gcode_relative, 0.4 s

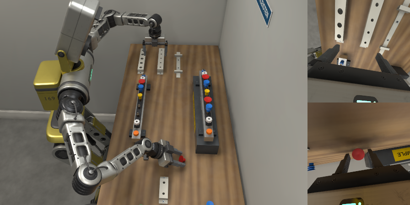R 497 -295 22, 78 7 -62, -9 100 0, 54. L 422 360 132, 0 0 -100, 99 -12 0, 110. Base. Camera 354 -1013 1113, 3 70 -71, 100 -5 -2

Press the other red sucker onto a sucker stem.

T1 G91 G1 X0.7 Y0.0 Z-3.6
